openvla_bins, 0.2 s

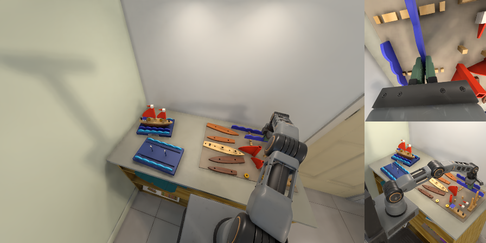R 576 117 829, 10 71 70, -24 70 -68, 7. Base. Camera 1556, 0 -70 -71

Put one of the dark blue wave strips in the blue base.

103 116 109 127 112 114 0 128 128 128
